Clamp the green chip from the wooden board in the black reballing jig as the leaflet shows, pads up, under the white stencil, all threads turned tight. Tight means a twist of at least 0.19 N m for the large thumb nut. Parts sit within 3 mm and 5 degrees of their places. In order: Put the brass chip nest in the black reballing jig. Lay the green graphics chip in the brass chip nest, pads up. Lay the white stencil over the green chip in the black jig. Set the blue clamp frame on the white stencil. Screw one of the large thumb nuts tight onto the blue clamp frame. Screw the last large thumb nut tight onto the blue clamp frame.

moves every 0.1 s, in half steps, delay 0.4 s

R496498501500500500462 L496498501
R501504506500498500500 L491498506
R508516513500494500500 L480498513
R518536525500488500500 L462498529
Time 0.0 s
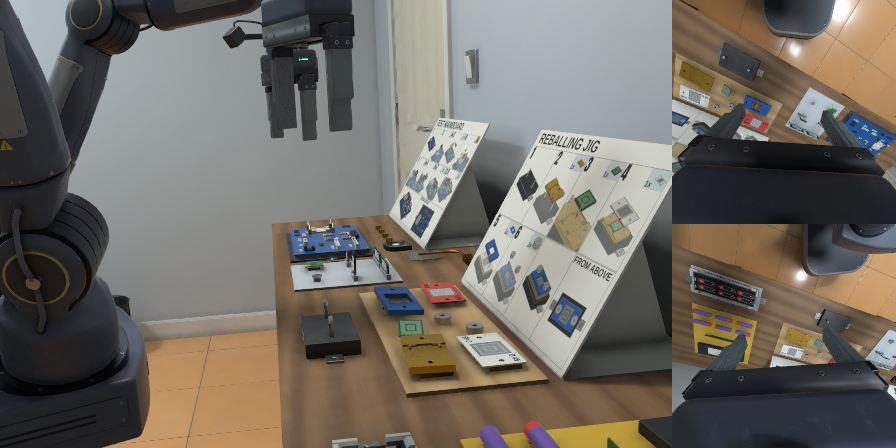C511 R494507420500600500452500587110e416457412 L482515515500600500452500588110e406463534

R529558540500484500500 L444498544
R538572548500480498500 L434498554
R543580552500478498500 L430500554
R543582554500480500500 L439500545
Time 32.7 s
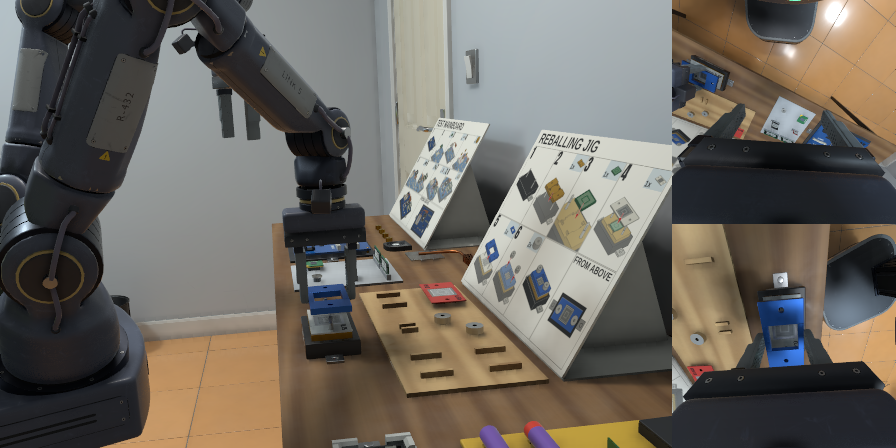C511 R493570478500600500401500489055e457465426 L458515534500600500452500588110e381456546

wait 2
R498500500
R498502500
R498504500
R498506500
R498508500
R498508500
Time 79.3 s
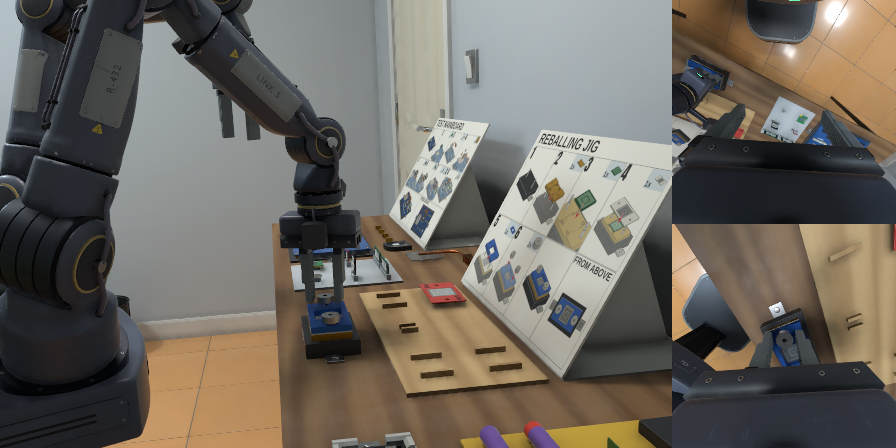C511 R492573487500600500599500489032e443460458 L458515534500600500452500588110e381457546

R500500498502390500500
R498498498502390500500
R498498500500392500500
R498498500500388500500
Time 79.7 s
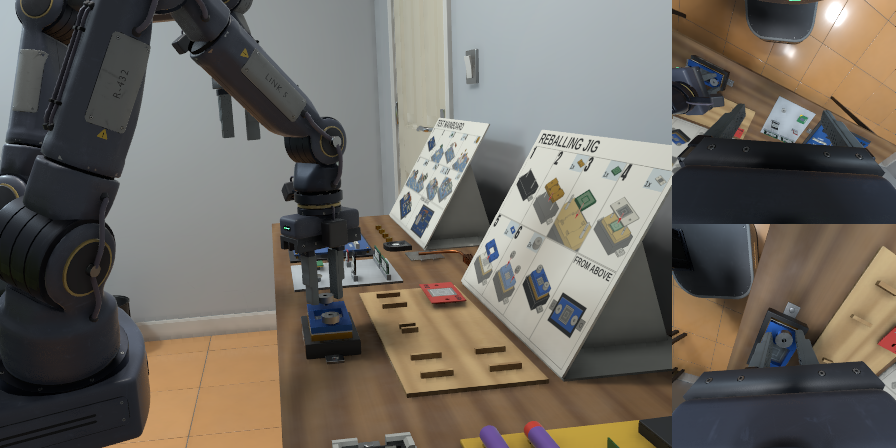C511 R492573487500600499574501567032e448461451 L458515534500600500452500588110e381457546

R500498498500390500500
R498500498500392500500
R498500500500388500500
R498498500500386500500
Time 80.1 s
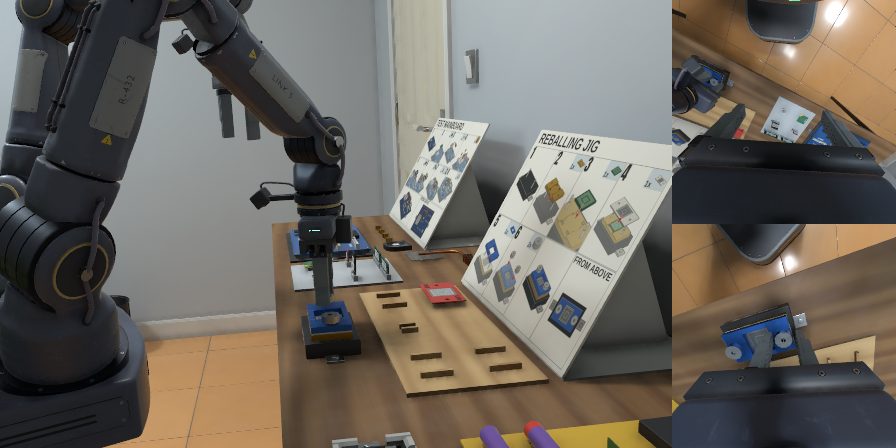C511 R492573487500600500511500599032e452462445 L458515534500600500452500588110e381457546

R498498500500388500500
R498498498500390500500
R498500498500388500500
R500500500502388500500
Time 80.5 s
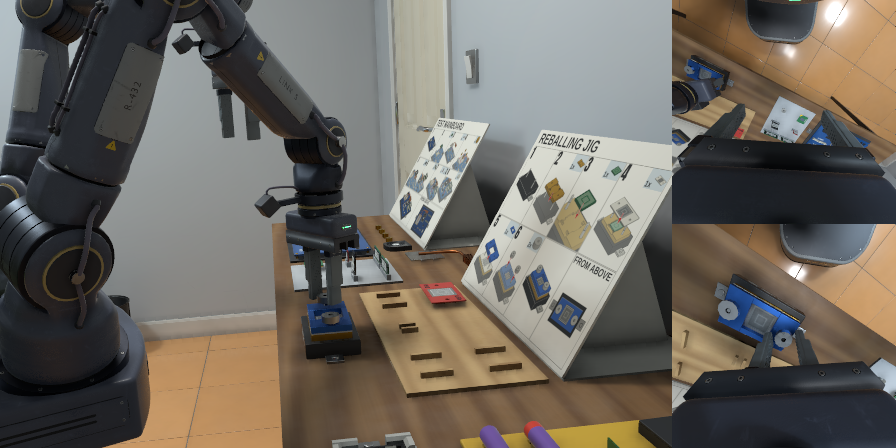C511 R492573487499600500426500567032e455463441 L458515534500600500452500588110e381457546

R498500500502386500500
R498498500500390498500
R498498498500388498500
R498498498500390500500
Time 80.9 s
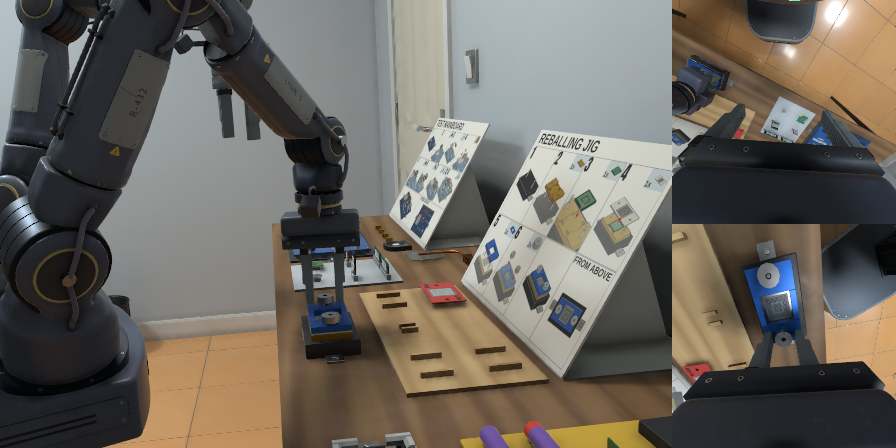C511 R492573487499600500401499490032e458465437 L458515534500600500452500588110e381457546

R498500500500390500500
R498500500500388500500
R498498500500388500500
R500498500500390500500
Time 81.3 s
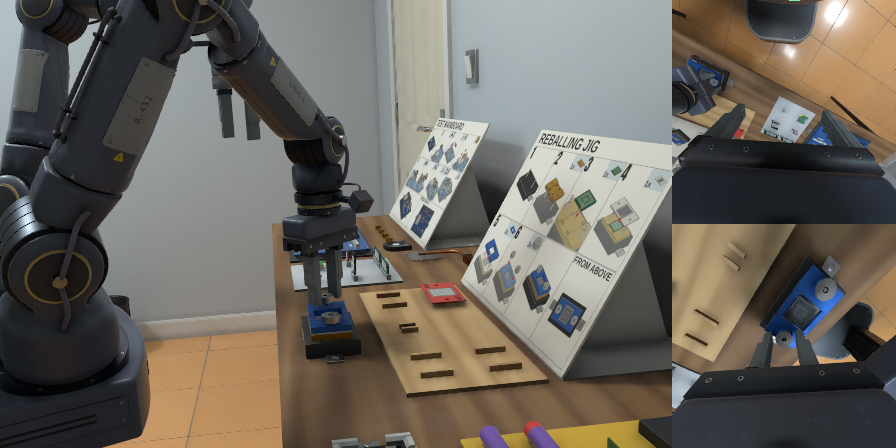C511 R492573487500600500441500419032e461467433 L458515534500600500452500588110e381457546

R500498498500388500500
R498498498500390500500
R498498500502398500468
R498500500500438500500
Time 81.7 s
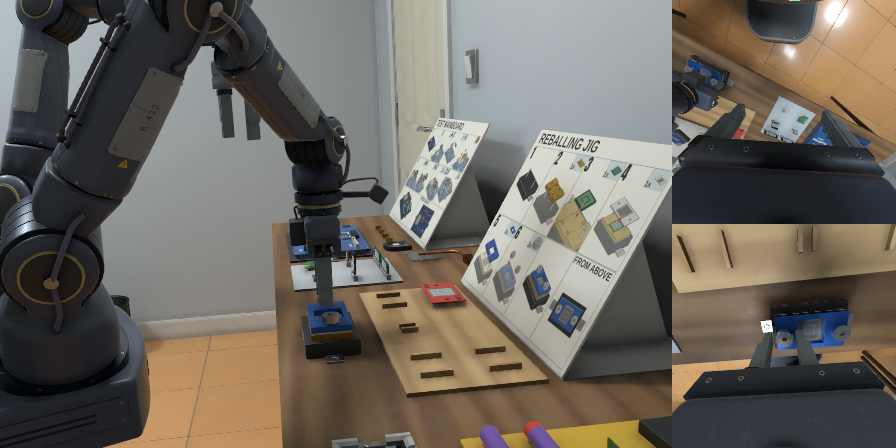C511 R492573487500600500521500402032e464469430 L458515534500600500452500588110e381457546

R498500498500478500500
hold
R498498500
hold
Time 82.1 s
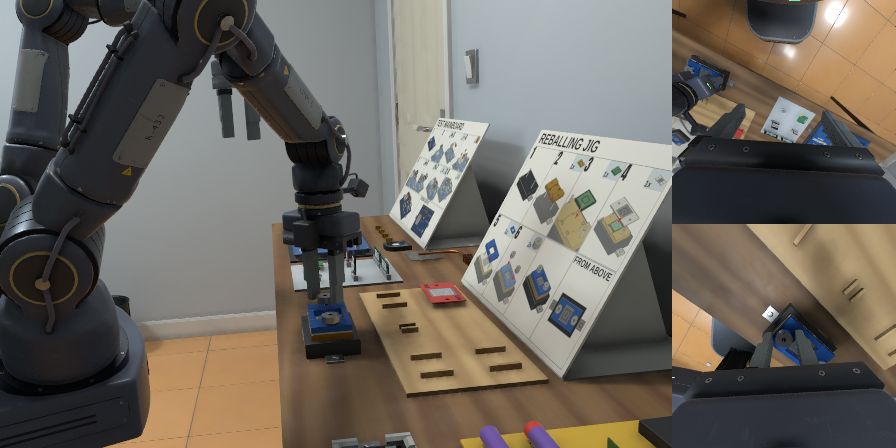C511 R492573487500600500583500445032e467472426 L458515534500600500452500588110e381457546

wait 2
R498498500500550500500
R498498500500600500500
R498498500500620500500
R498498500500620500500
R498498500500620500500
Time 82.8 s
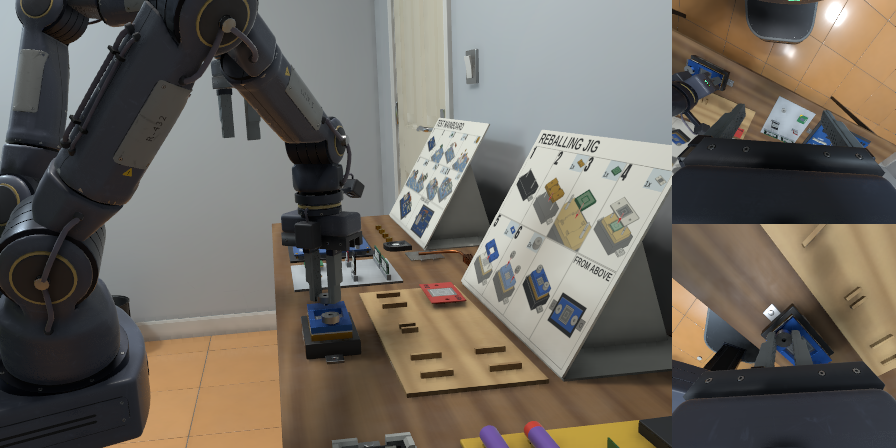C511 R492573487500600500586500448022e467472426 L458515534500600500452500588110e381457546

R498498500500620500500
R498498500500618500500
R498498500500620500500
R498498500500618500500
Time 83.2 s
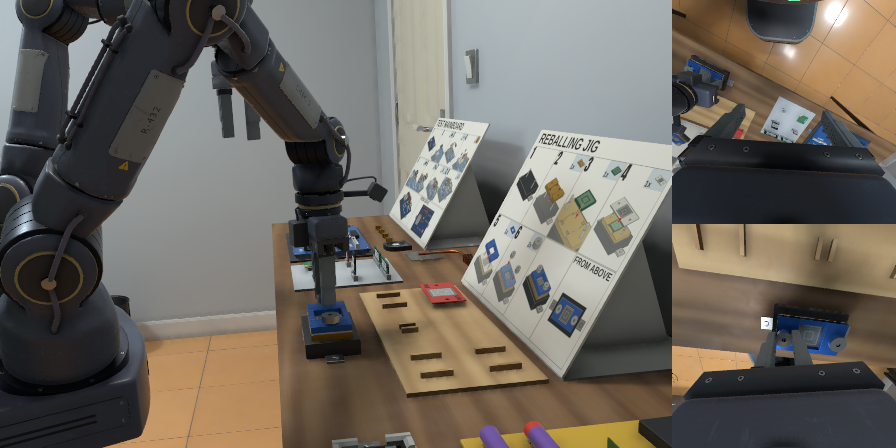C511 R492573487500600500521500402022e464469429 L458515534500600500452500588110e381457546

R498498500500620500500
R498498500500620500500
R498498500500618500500
R498498500500618500500
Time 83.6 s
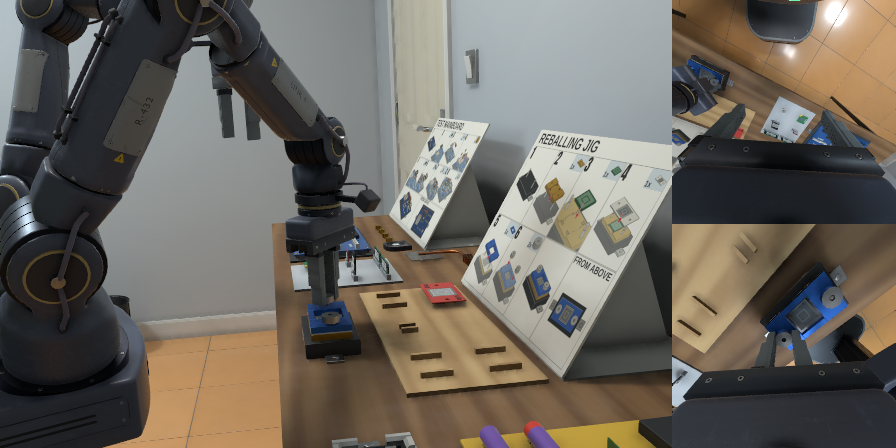C511 R492573487500600500437500423022e461467433 L458515534500600500452500588110e381457546

R498498500500618500500
R498498500500620500500
R498498500500618500500
R498498500500620500500
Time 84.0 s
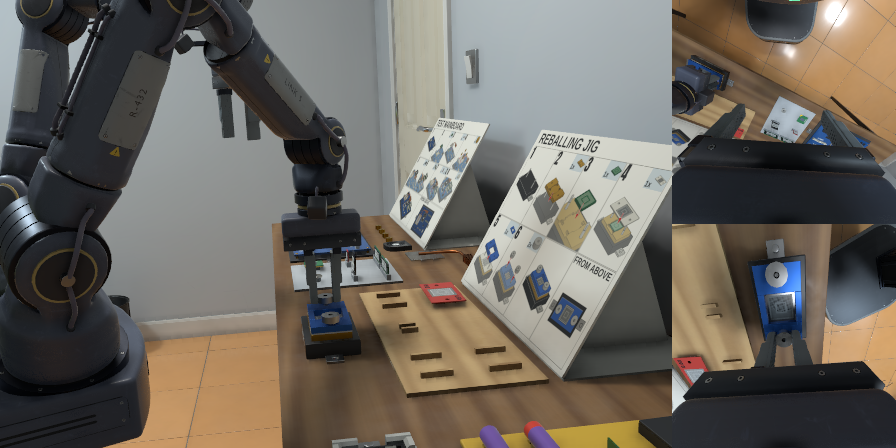C511 R492573487500600500400500502022e458465437 L458515534500600500452500588110e381457546

R498498500500622500500
R498498500500620500500
R498498500500616500500
R498498500500618500500
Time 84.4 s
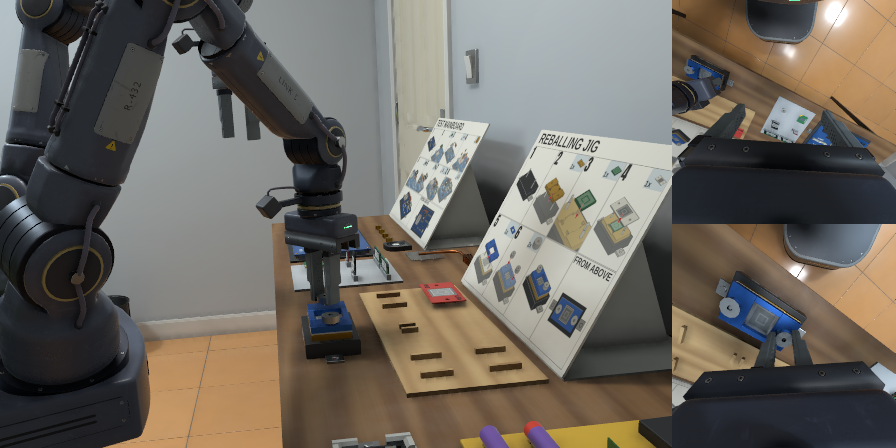C511 R492573487500600500438500579022e455463441 L458515534500600500452500588110e381457546

R498498500500620500500
R498498500500620500500
R498498500500618500500
R498498500500618500500
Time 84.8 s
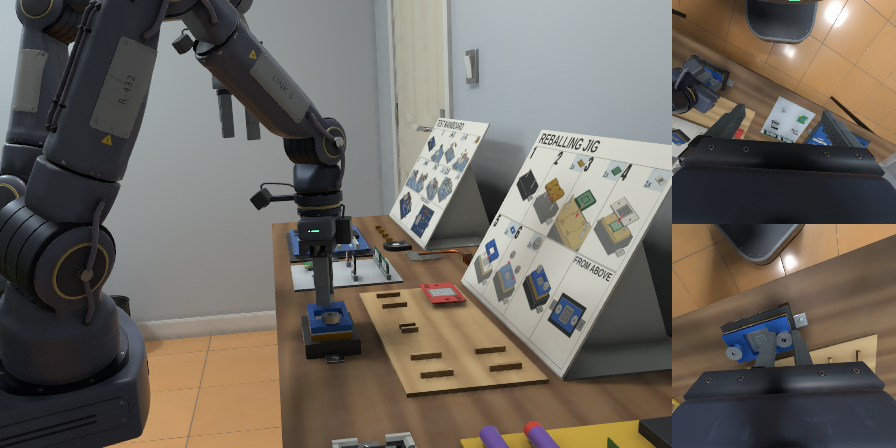C511 R492573487500600500523500597022e451461446 L458515534500600500452500588110e381457546

R498498500500618500500
R498498500500618500500
R498498500500610500510
R498498500500570500500
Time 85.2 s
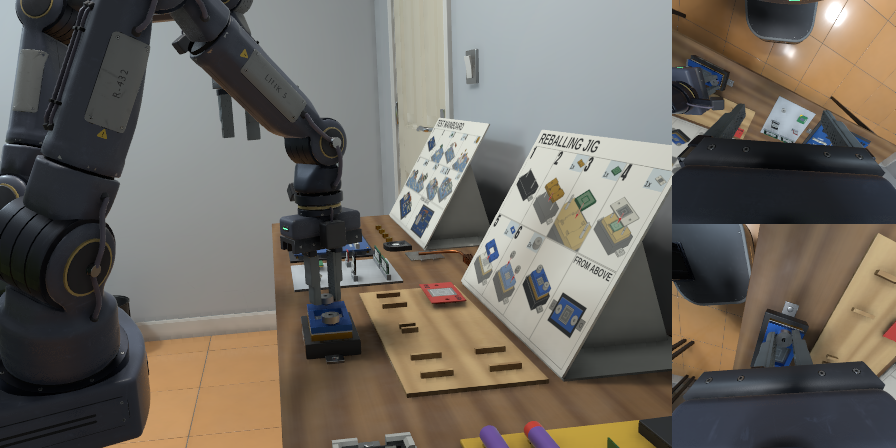C511 R492573487500600500591500541022e447460452 L458515534500600500452500588110e381457546

hold
hold
R498498500500500500500
hold
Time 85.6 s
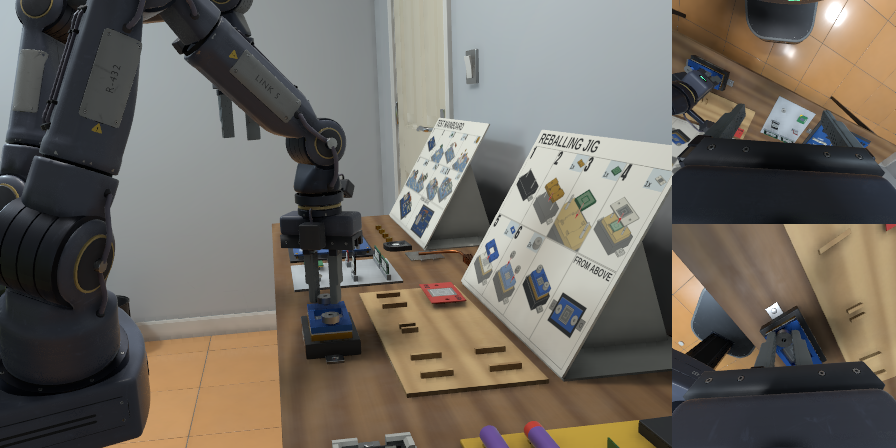C511 R492573487500600500590500457022e442460460 L458515534500600500452500588110e381457546

R498500498500492500500
R498500498500450500500
R498500498500404500500
R500498498500384500500
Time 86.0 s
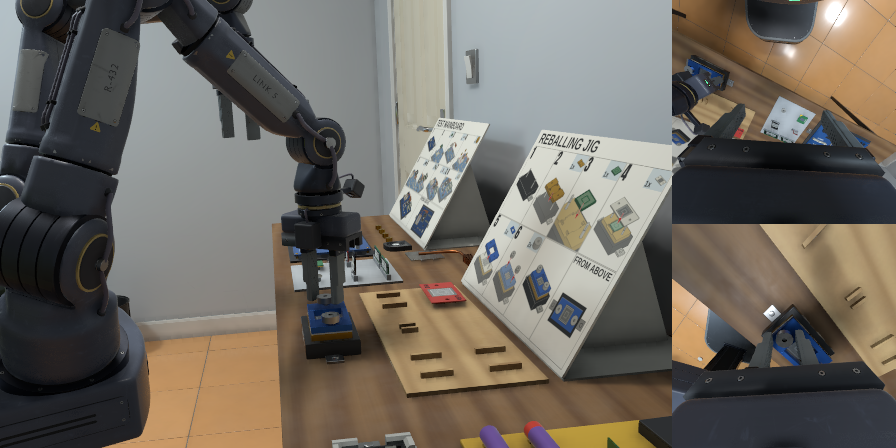C511 R492573487500600500585500448032e441460461 L458515534500600500452500588110e381457546

R500498498500382500500
R498498498500380500500
R498498500500378500500
R498498500500380500500
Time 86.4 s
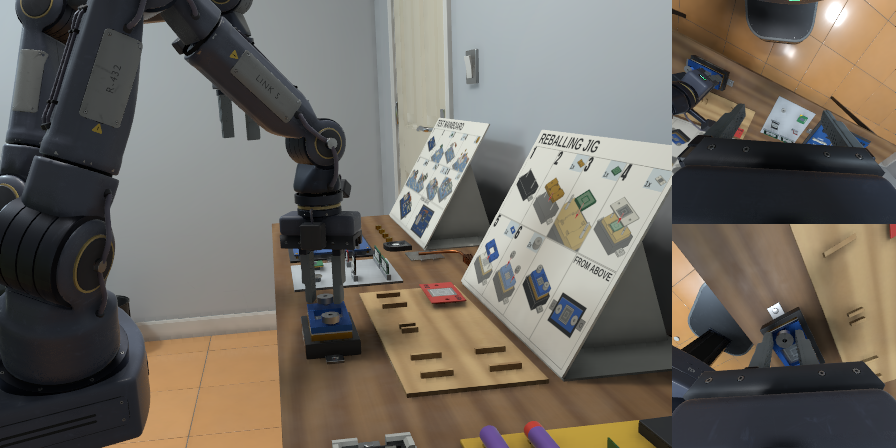C511 R492573487500600500596500471032e444460457 L458515534500600500452500588110e381457546

R498498500502380500500
R498500498502382500500
R500500498500382500500
R500498500500380500500
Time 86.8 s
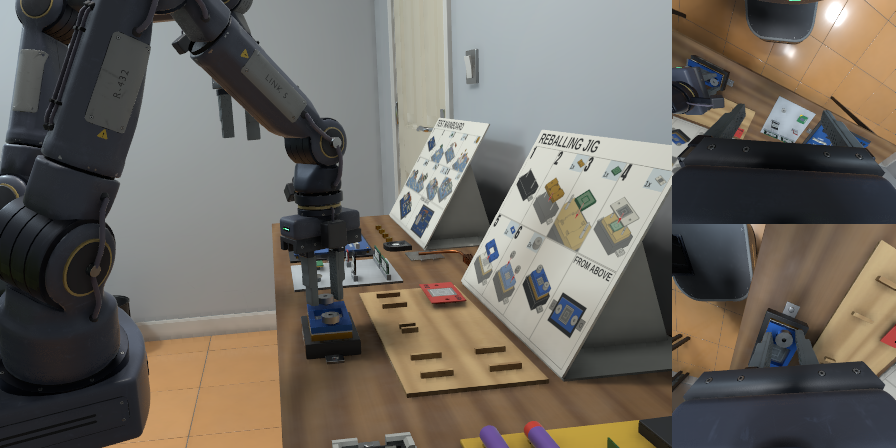C511 R492573487500600500576501565032e448461450 L458515534500600500452500588110e381457546

R498498500500382500500
R498498498500382500500
R498498498500382500500
R498500500500380500500
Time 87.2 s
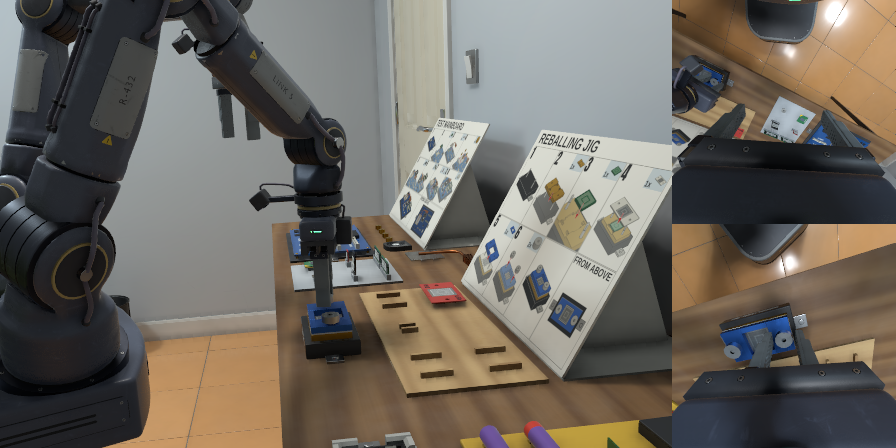C511 R492573487500600500496500600032e452462444 L458515534500600500452500588110e381457546

R498500500500380500500
R498498500500382500500
R498498498500384500500
R498500498502384500500
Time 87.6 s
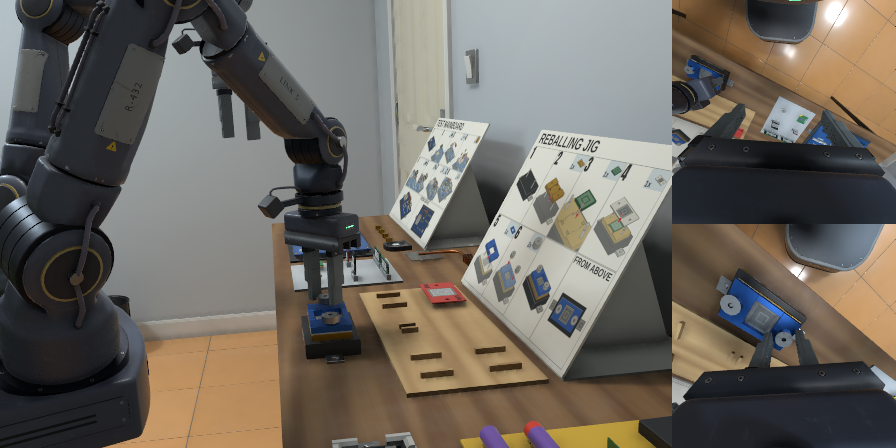C511 R492573487500600500420500559032e456463440 L458515534500600500452500588110e381457546

R498500500502382500500
R498498500500382500500
R498498500500382498500
R498498500500380498500
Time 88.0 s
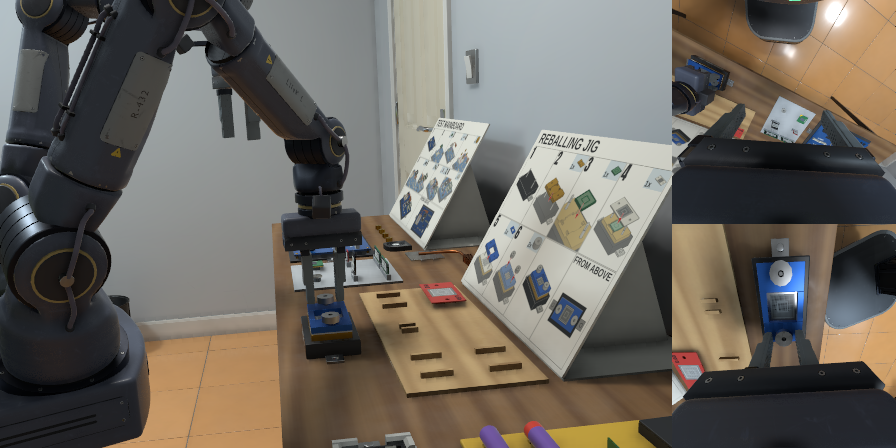C511 R492573487500600500404499474032e459465436 L458515534500600500452500588110e381457546

R498498498500378500500
R500500498500382500500
R500500500502380500500
R498498500500382500500
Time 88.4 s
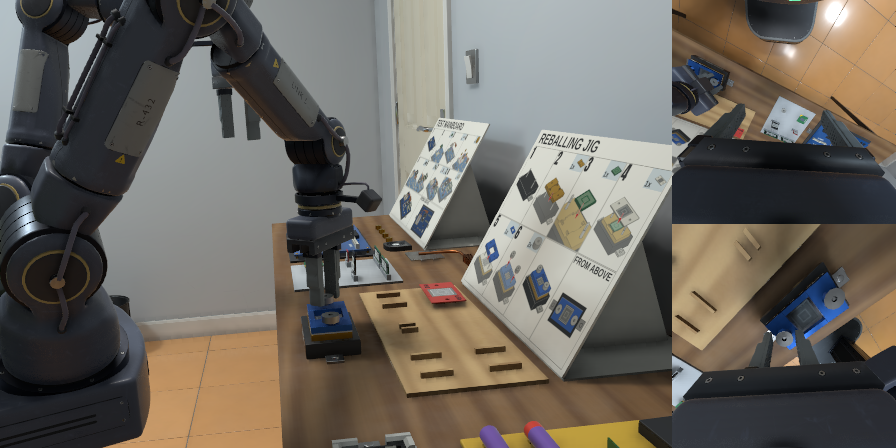C511 R492573487500600500459500409032e462468432 L458515534500600500452500588110e381457546

R498498500500390500468
R498498500500432500500
R498500498500474500500
hold
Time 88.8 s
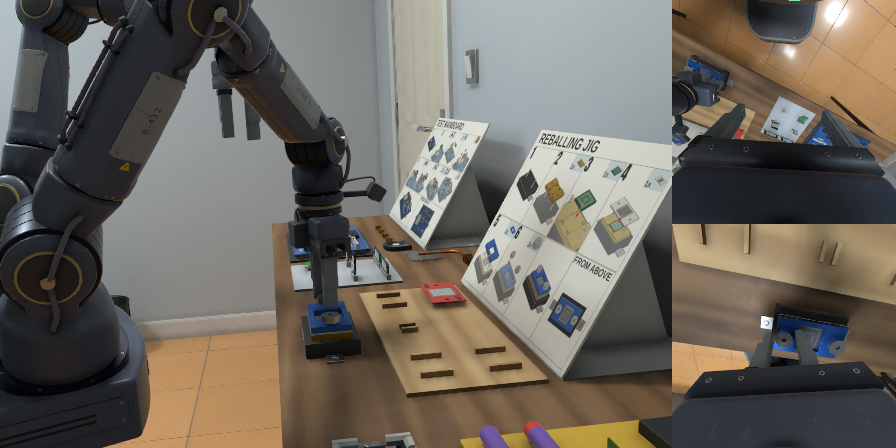C511 R492573487500600500547500412032e465470428 L458515534500600500452500588110e381457546

hold
hold
hold
hold
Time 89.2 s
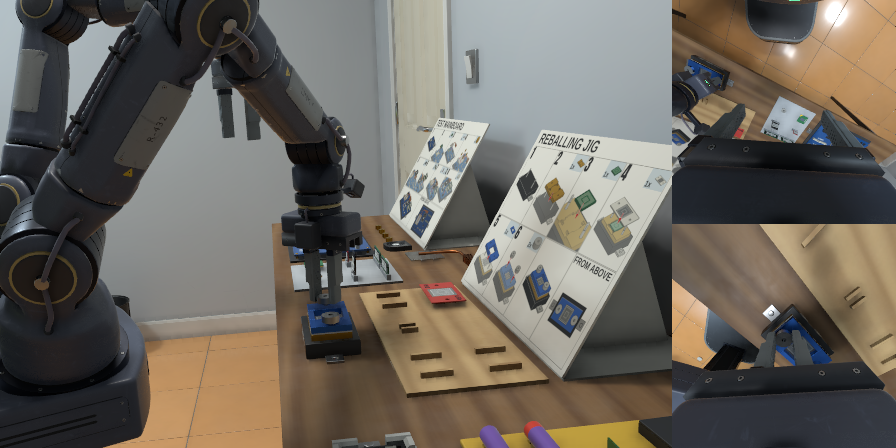C511 R492573487500600500586500448023e467472426 L458515534500600500452500588110e381457546

R498500500500552500500
R498500500500602500500
R498500500500618500500
R498500500500618500500
R496500501500616500500
R496500501500620500500
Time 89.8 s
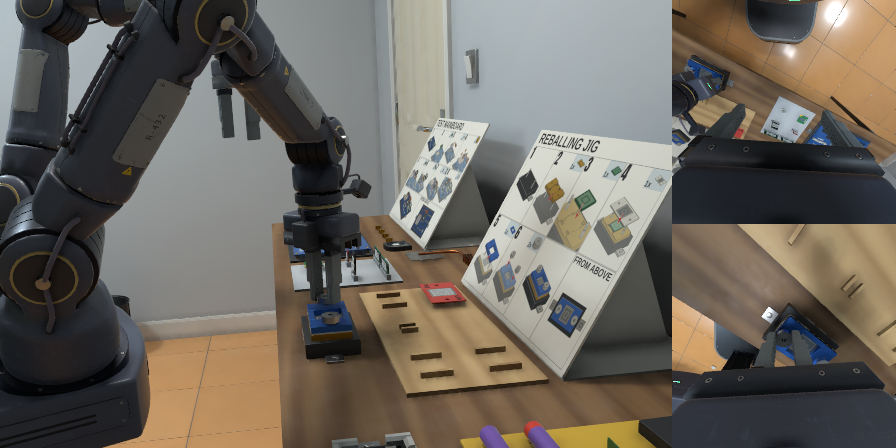C511 R492573487500600500569500428022e467472426 L458515534500600500452500588110e381457546

R496500501500620500500
R496500501500618500500
R496500501500620500500
R496500501500620500500
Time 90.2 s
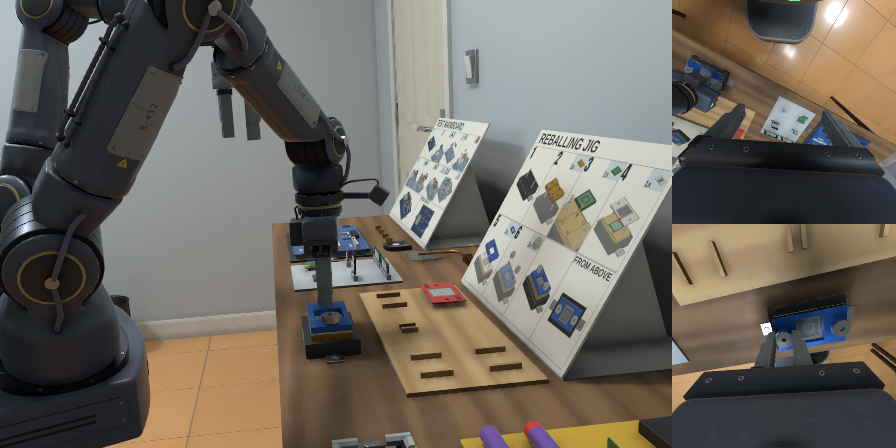C511 R492573487500600500488500401022e464469430 L458515534500600500452500588110e381457546

R498500500500620500500
R498500502500620500500
R498500502500620500500
R498500502500618500500
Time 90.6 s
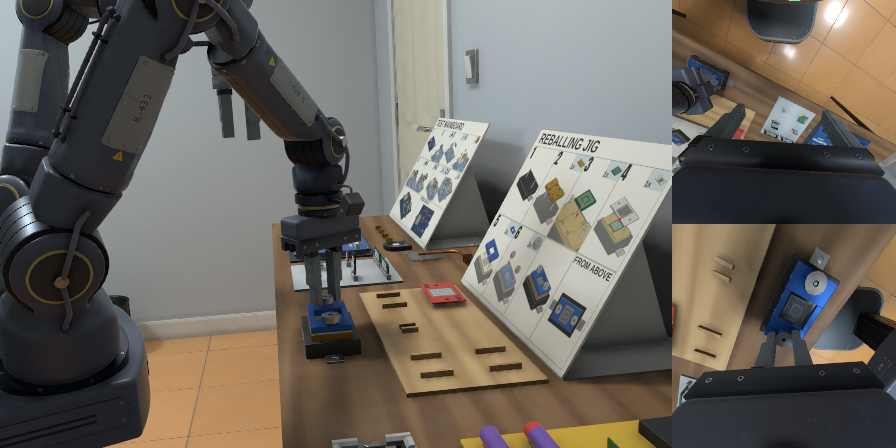C511 R492573487500600500415500448022e460466434 L458515534500600500452500588110e381457546

R498500502500620500500
R498500502500618500500
R498500502500620500500
R498500502500618500500
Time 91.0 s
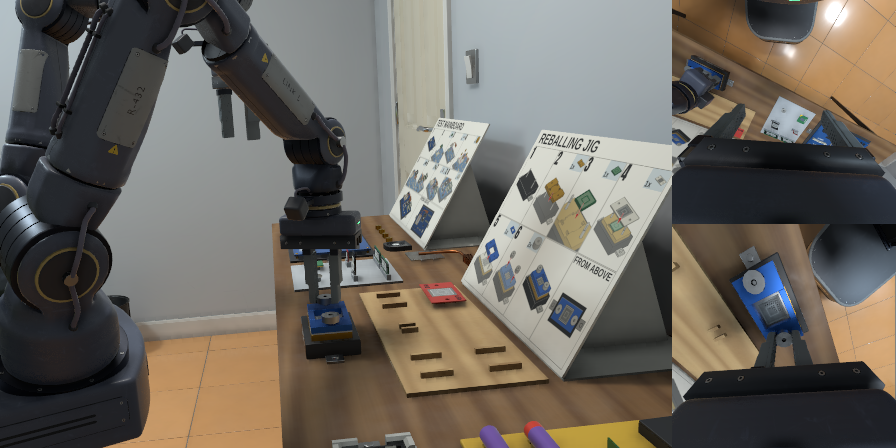C511 R492573487500600500406500535022e457464438 L458514534500600500452500588110e381457546

R498500500500622500500
R498500500500618500500
R498500500500618500500
R498500500500620500500
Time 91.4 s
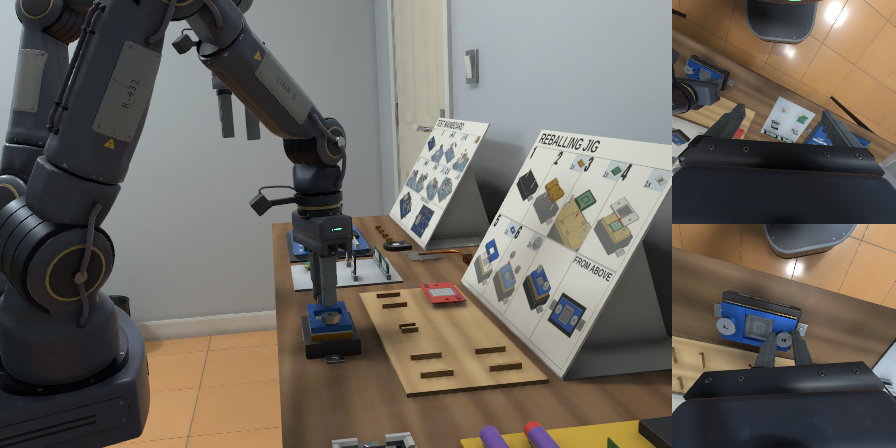C511 R492573487500600500457500590022e454463442 L458515534500600500452500588110e381457546

R498500500500618500500
R498500500500618500500
R498500500500620500500
R498500500500618500500
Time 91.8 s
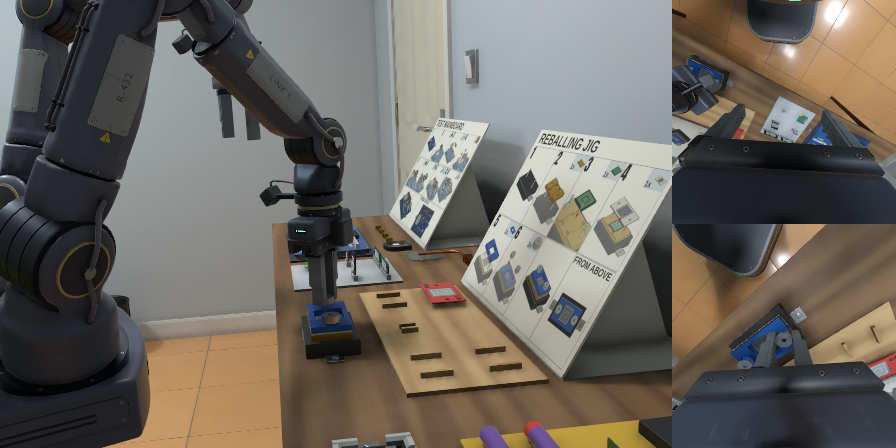C511 R492573487500600500555500584022e450461447 L458515534500600500452500588110e381457546

R498500500500618500500
R498500500500608500510
R498500500500568500500
hold
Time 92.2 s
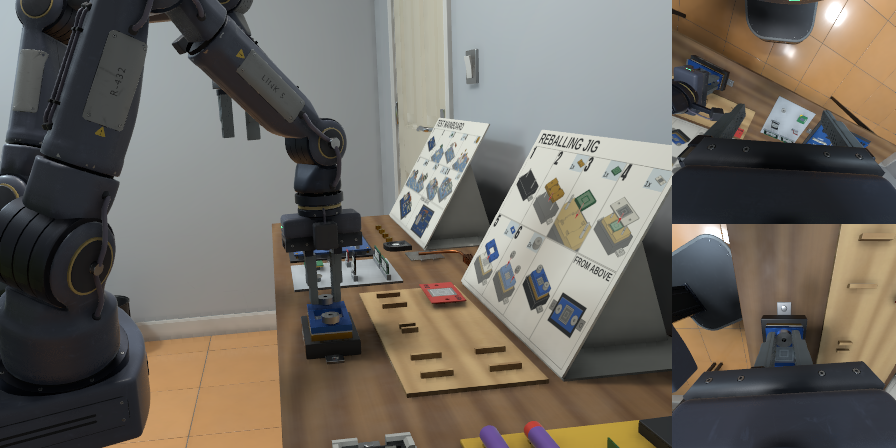C511 R492573487500600500600500509022e446460454 L458515534500600500452500588110e381457546

hold
R498500498500492500500
R498500498500450500500
R498498498500404500500
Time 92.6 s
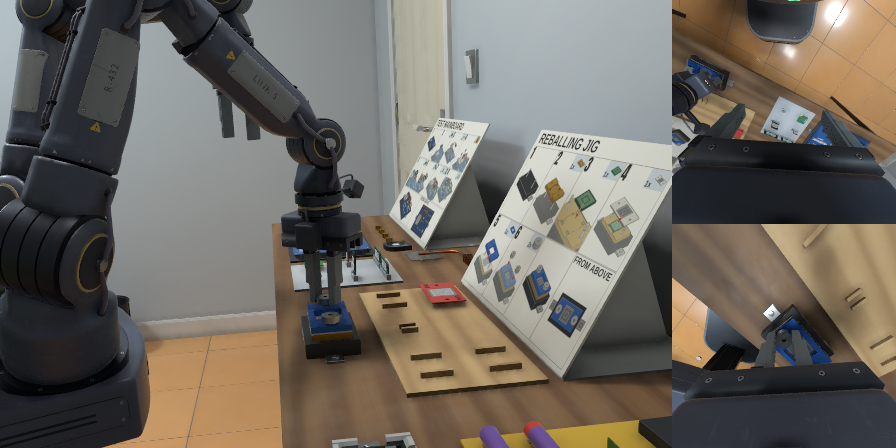C511 R492573487500600500585500448028e442460461 L458515534500600500452500588110e381457546

R500498498500384500500
R500498498500380500500
R498498500500382500500
R498498500500380500500
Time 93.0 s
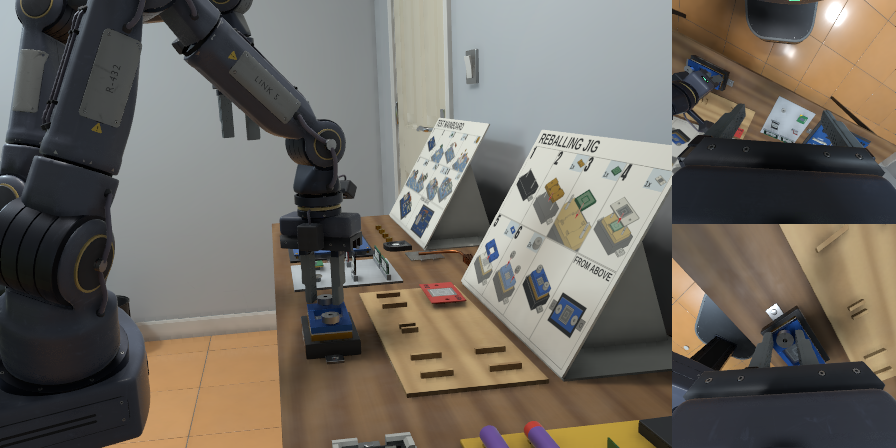C511 R491574487500600500595500470032e442460459 L458515534500600500452500588110e381457546

R498498498500380500500
R500498498502382500500
R498500500502380500500
R498500500500380500500
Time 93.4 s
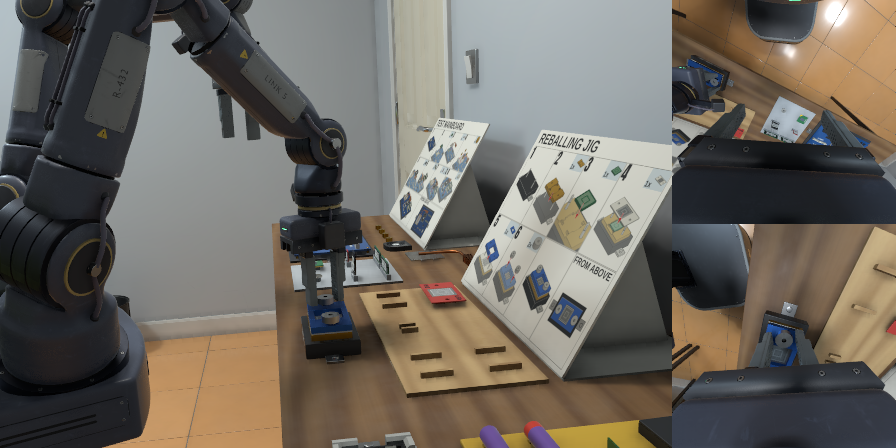C511 R492573487499600500589501546032e447461452 L458515534500600500452500588110e381457546

R498498500500378500500
R500498498500380500500
R498498498500380500500
R498500500500382500500
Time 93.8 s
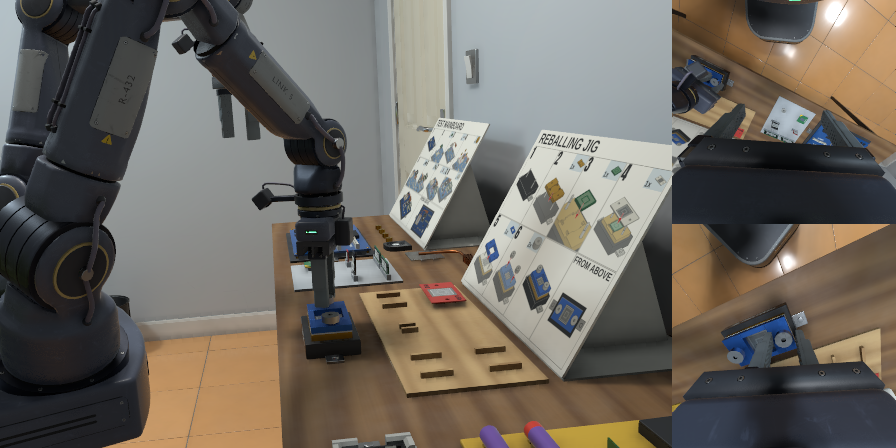C511 R491574487500600500508500600032e451462446 L458515534500600500452500588110e381457546

R498500500500382500500
R498498500500382500500
R498498498500384500500
R498500498500382500500
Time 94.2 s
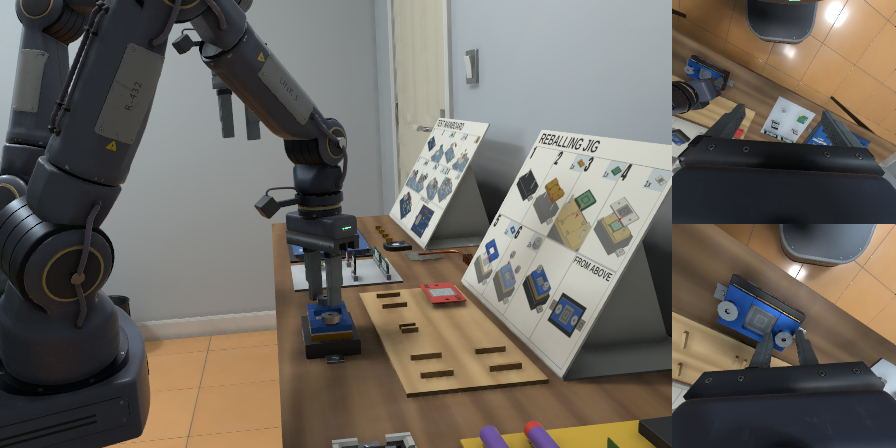C511 R492573487500600500426500567032e455463441 L458515534500600500452500588110e381457546

R498500500502380500500
R498498500502382500500
R498498498500380500500
R498500498500380500500
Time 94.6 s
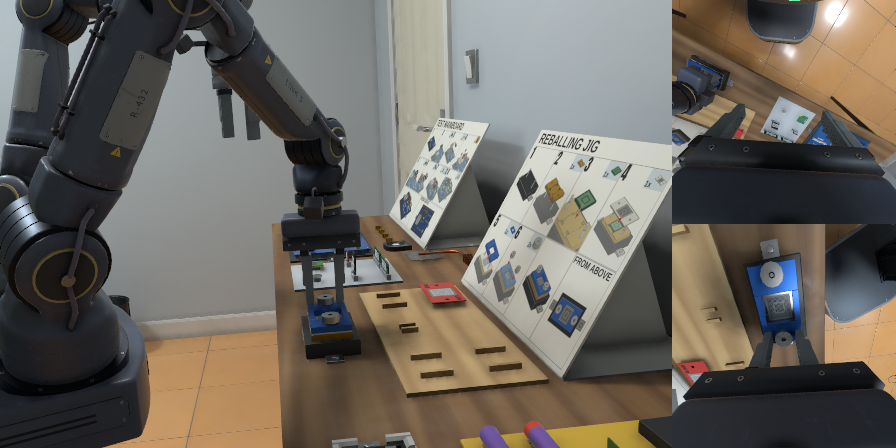C511 R492573487500600500401500485032e458465437 L458515534500600500452500588110e381457546

R500500500500382500500
R500498500500380498500
R498498500502382500500
R498498500502380500500
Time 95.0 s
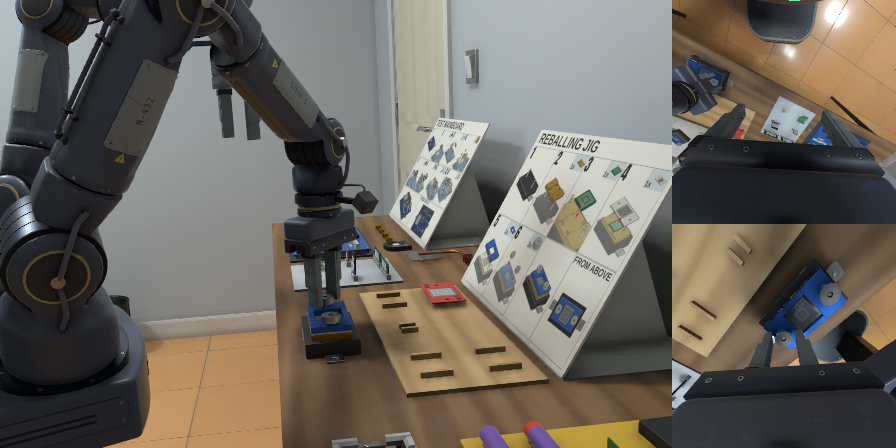C511 R491573487499600500450500414032e462467433 L458515534500600500452500588110e381457546

R498500500500380500500
R498500498500390500468
R498498498500430500500
R498498498500474500500
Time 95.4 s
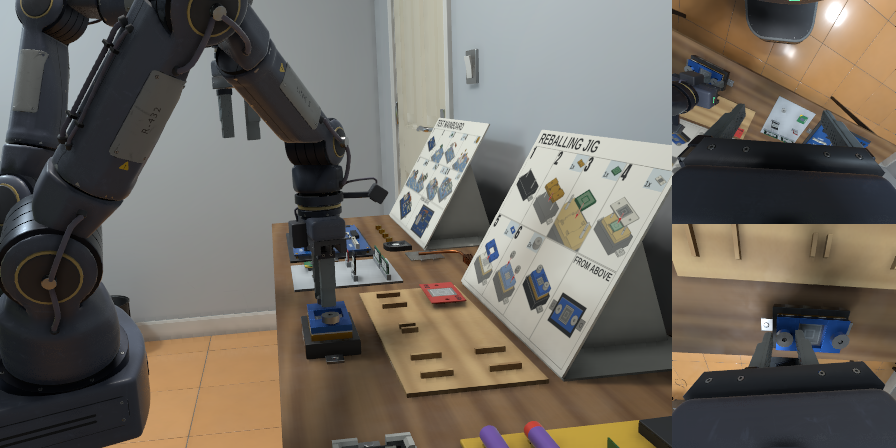C511 R492573487500600500537500407032e465470429 L458515534500600500452500588110e381457546

hold
hold
hold
hold
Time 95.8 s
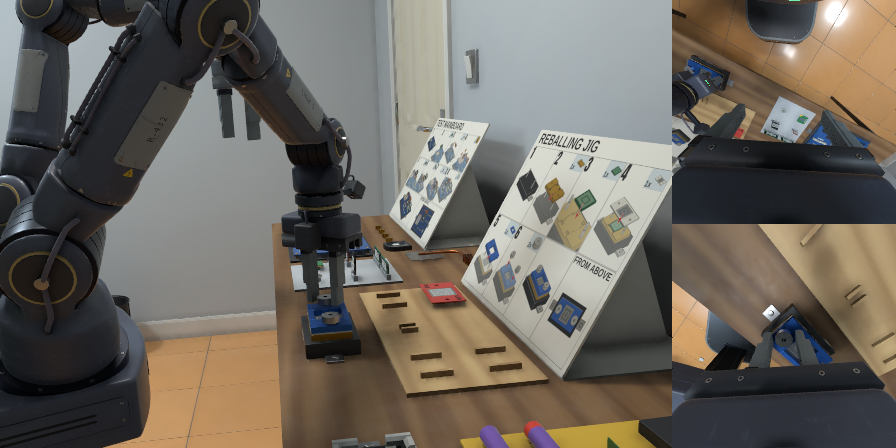C511 R492573487500600500585500448030e468473426 L458515534500600500452500588110e381457546

hold
R498500500500548500500
R498500500500596500500
R498500500500614500500
R498500500500614500500
R498500500500616500500
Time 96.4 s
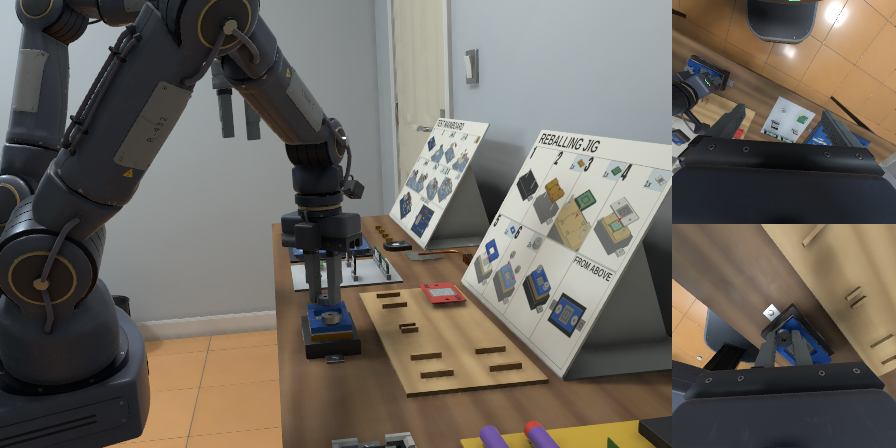C511 R492573487500600500583500445022e468473426 L458515534500600500452500588110e381457546

R498500500500614500500
R498500500500616500500
R498500500500616500500
R498500500500614500500
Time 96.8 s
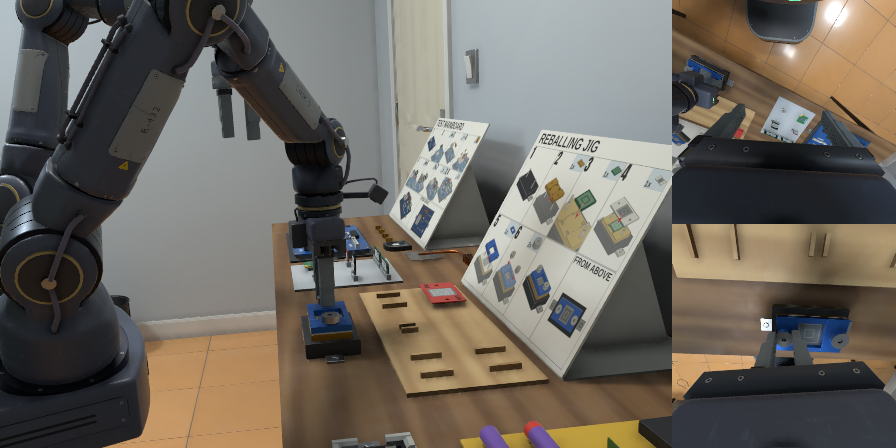C511 R492573487500600500514500401022e465470429 L458515534500600500452500588110e381457546

R498500500500612500500
R498500500500612500500
R498500500500614500500
R498500500500614500500
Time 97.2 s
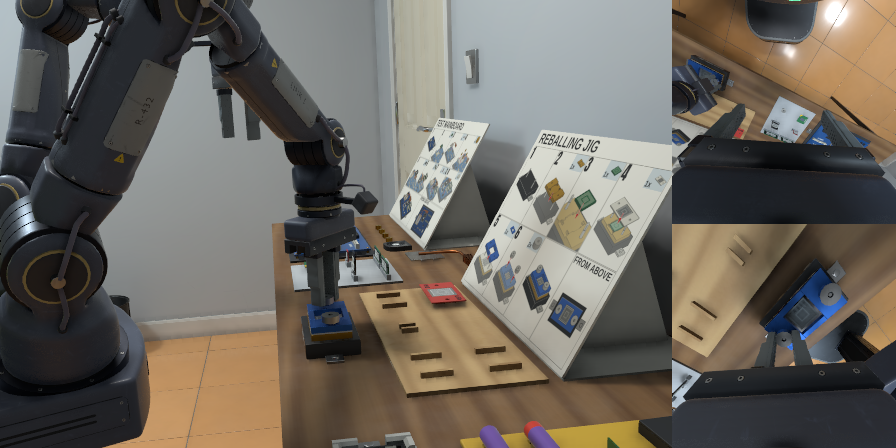C511 R492573487500600500433500426022e461467433 L458515534500600500452500588110e381457546

R498500500500616500500
R498500500500612500500
R498500500500614500500
R498500500500614500500
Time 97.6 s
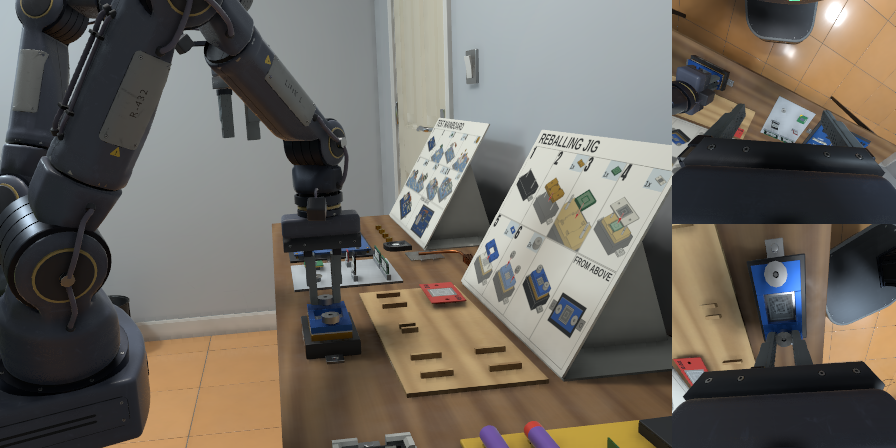C511 R492574487500600500400500503022e458465436 L458515534500600500452500588110e381457546

R498500500500616502500
R498500500500614502500
R498500500500614500500
R498500500500614500500
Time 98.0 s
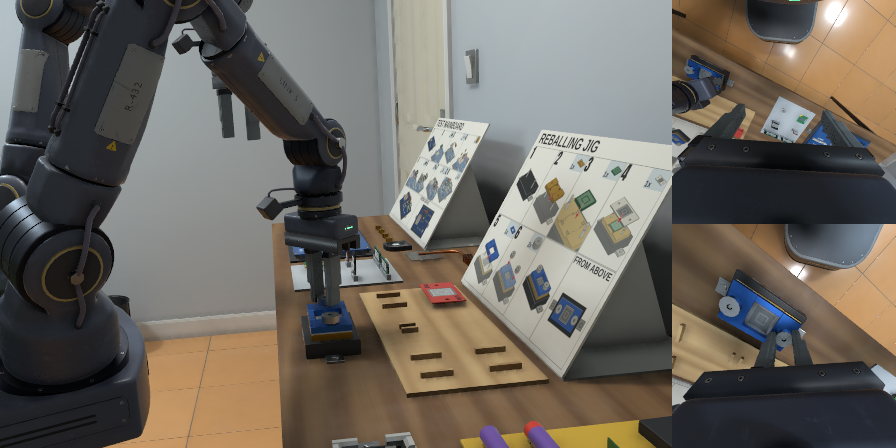C511 R492574487500600500428500570022e455463440 L458515534500600500452500588110e381457546

R498500500500616500500
R498500500500616500500
R498500500500614500500
R498500500500614500500
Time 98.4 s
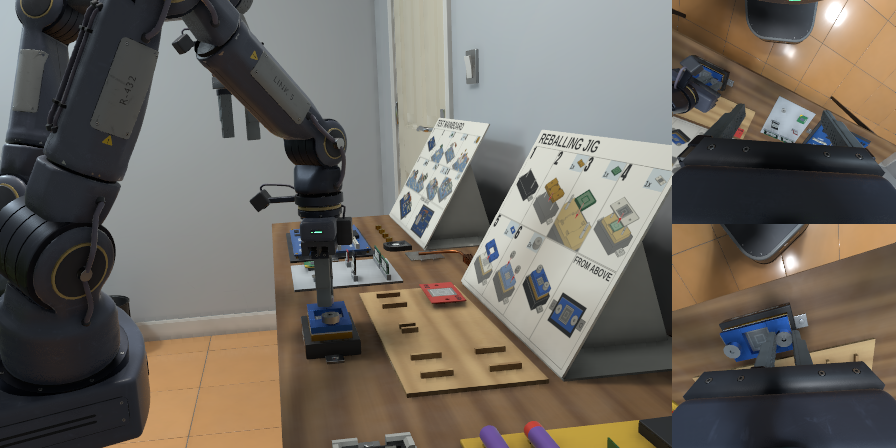C511 R492574487500600500517500598022e452462445 L458515534500600500452500588110e381457546

R498500500500614500500
R498500500500612500500
R498500500500612500500
R498500500500614500500
